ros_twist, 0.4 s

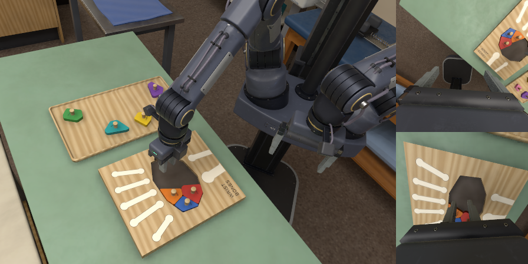R 498 -338 82, 0 0 -100, -94 34 0, 26. L 444 -37 240, 0 0 -100, 0 -100 0, 110. Base. Camera 946 -198 787, -64 -11 -76, -35 93 16

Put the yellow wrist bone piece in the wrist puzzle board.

right_twist: {linear: {x: -0.216, y: -0.198, z: 0.002}, angular: {x: -0.01, y: 0.00, z: 0.25}}
right_gripper: {position: 0.026}
left_twist: {linear: {x: 0.000, y: -0.001, z: 0.000}, angular: {x: 0.00, y: 0.00, z: 0.00}}
left_gripper: {position: 0.110}
cmd_vel: {linear: {x: 0.000, y: 0.000}, angular: {z: 0.000}}
